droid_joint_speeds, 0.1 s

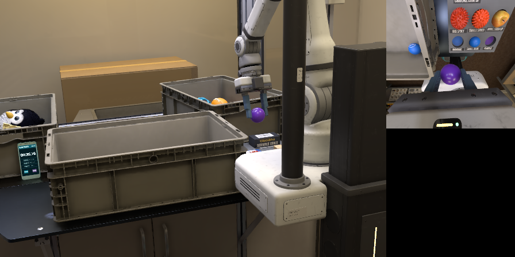R joints -11 5 137 4 56 5, 313 61 244, -31 0 -95, 6 -100 -2, 48. Torso joints 561. Base. Camera -1005 674 626, 92 -27 -28, -30 -95 -5

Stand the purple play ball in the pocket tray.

[0.70, -0.13, 0.20, -0.27, -0.33, -0.50, 0.65, 0.000, 0.000, 0.000, 0.00]
